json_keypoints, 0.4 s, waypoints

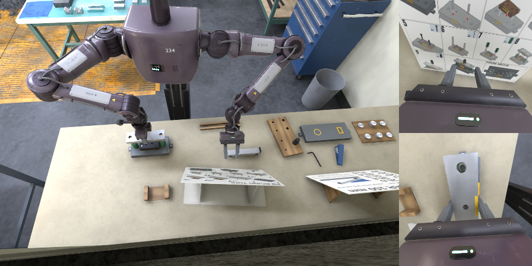R 326 -118 992, -1 -1 -100, -99 -14 1, 56. L 421 320 1000, 67 5 -74, 8 -100 0, 45. Base. Camera 797 159 1922, -48 0 -88, -3 100 2
{"right": {"points": [326.5, -117.1, 1112.4, 363.4, -112.6, 992.2, 288.2, -122.9, 992.7]}, "left": {"points": [340.5, 313.4, 1089.3, 423.3, 287.3, 1000.3, 418.3, 352.0, 1000.3]}, "base": [0.0, 0.0, 0.000]}

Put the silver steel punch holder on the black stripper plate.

{"right": {"points": [326.2, -116.8, 1109.1, 357.9, -112.7, 988.8, 292.5, -121.6, 989.4]}, "left": {"points": [341.0, 314.2, 1089.1, 423.8, 288.1, 1000.2, 418.8, 352.8, 1000.1]}}
